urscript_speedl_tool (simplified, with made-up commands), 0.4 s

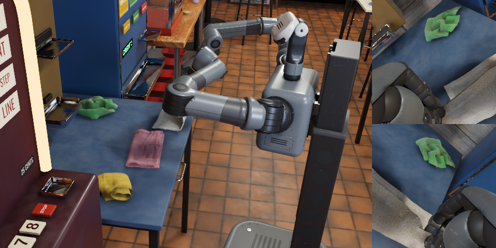R 48 810 1861, 8 100 -1, -99 8 14, 0, tips 17 42 122, 24 58 125, 6 55 124, -13 50 121. L 11 805 1650, 8 100 -1, 99 -8 -11, 0, tips 14 -43 123, 24 -48 124, 6 -51 125, -13 -48 121. Base. Camera 1705, 2 48 88, 100 -3 0

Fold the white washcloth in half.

right: speedl(in_tool([-0.002, -0.050, 0.050, 0.00, 0.00, 0.00]), a=5)
right: rq_move(255)
right: set_thumb([0.000, 0.000, 0.000])
right: set_index([0.000, 0.000, 0.000])
right: set_middle([0.000, 0.000, 0.000])
right: set_ring([0.000, 0.000, 0.000])
left: speedl(in_tool([-0.002, 0.052, 0.051, 0.00, 0.00, 0.00]), a=5)
left: rq_move(255)
left: set_thumb([0.000, 0.000, 0.000])
left: set_index([0.000, 0.000, 0.000])
left: set_middle([0.000, 0.000, 0.000])
left: set_ring([0.000, 0.000, 0.000])
set_base([0.000, 0.000, 0.000])
